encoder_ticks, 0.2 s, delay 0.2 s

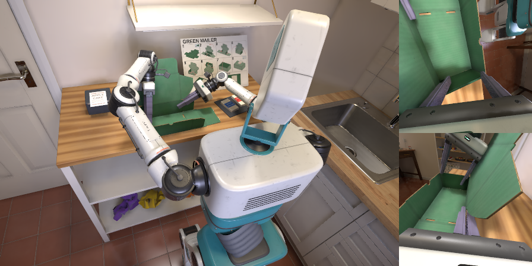R joints 72 9 -55 47 113 -73 -69, 593 87 50, -8 88 -46, 100 8 -2, 3. L joints 110 24 -114 54 -62 112 -65, 504 260 77, -39 11 -92, -92 1 39, 92. Torso joints 308. Base. Camera -276 339 767, 65 -29 -71, -32 -94 9
2862,2151,1417,2583,3332,1218,1264,3,3297,2317,754,2665,1342,3321,1312,92,308,0,0,2048

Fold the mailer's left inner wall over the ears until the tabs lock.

2862,2152,1418,2578,3331,1212,1248,0,3296,2322,751,2659,1339,3325,1316,92,308,0,0,2048
